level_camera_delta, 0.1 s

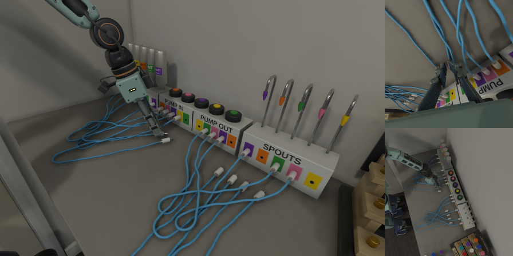R -96 321 524, 36 93 8, -23 0 97, 17. Base. Camera 1227, 3 52 85, 100 -6 0

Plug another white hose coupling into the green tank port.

R496475498500500500499 B500500500
